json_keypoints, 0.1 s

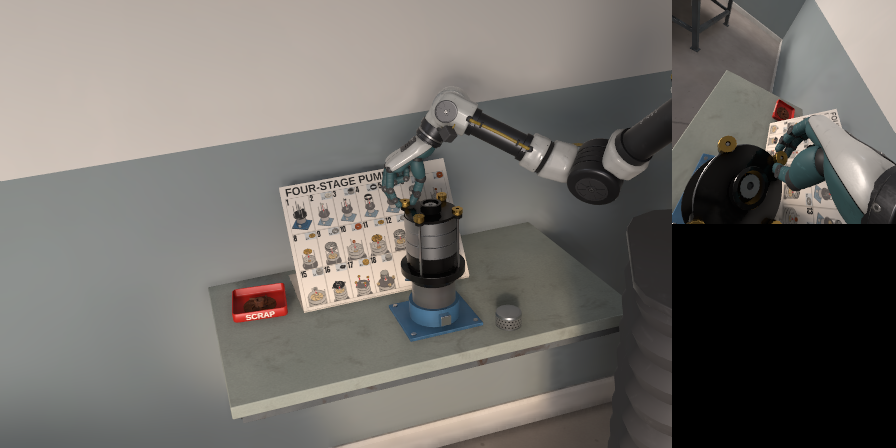R 565 -388 280, 0 0 -100, 96 27 0, 14, tips 15 32 124, 23 61 125, 6 61 125, -10 40 61, -21 40 55. Base. Camera 247 947 880, 31 -85 -43, -95 -30 -9
{"arm": {"points": [565.2, -387.9, 400.1, 548.7, -392.4, 280.1, 581.1, -383.3, 280.0], "thumb": [14.9, 32.4, 123.8], "index": [23.5, 61.4, 124.9], "middle": [6.3, 60.9, 125.4], "ring": [-9.9, 40.3, 60.7], "little": [-21.1, 39.9, 54.9]}, "base": [0.0, 0.0, 0.000]}

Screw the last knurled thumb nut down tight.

{"arm": {"points": [565.5, -387.6, 400.2, 555.4, -385.0, 280.2, 574.9, -389.4, 280.2], "thumb": [17.9, 55.4, 114.8], "index": [21.9, 51.0, 121.3], "middle": [5.8, 47.5, 119.0], "ring": [-10.0, 40.8, 58.0], "little": [-20.9, 39.9, 53.6]}, "base": [-0.1, -0.1, 0.000]}
